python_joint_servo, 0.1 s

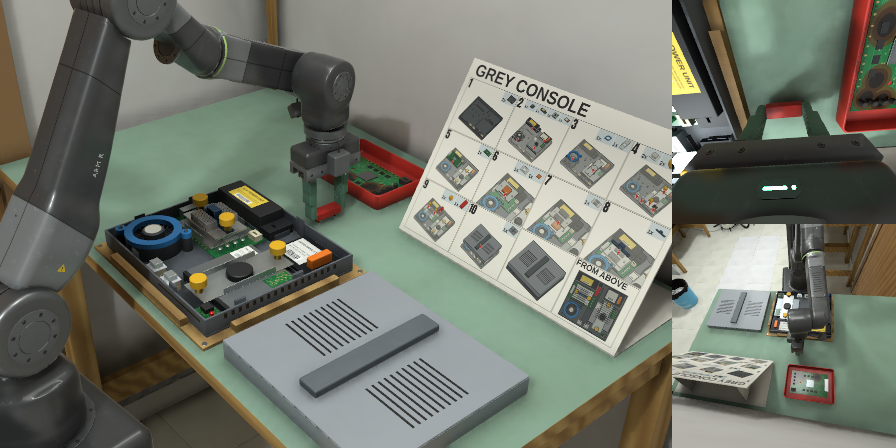R joints -4 40 74 0 66 -79, 612 -28 19, 0 1 -100, 99 -14 0, 51. Torso joints 300. Base. Camera -286 -892 734, 63 58 -52, 68 -73 0
arm.servo_j([-0.065, 0.700, 1.289, 0.006, 1.152, -1.371])
arm.gripper.move(0.051)
torso.move(0.300)
base.move(0.000, 0.000, 0.000)

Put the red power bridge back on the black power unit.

arm.servo_j([-0.064, 0.695, 1.282, 0.006, 1.164, -1.371])
arm.gripper.move(0.041)
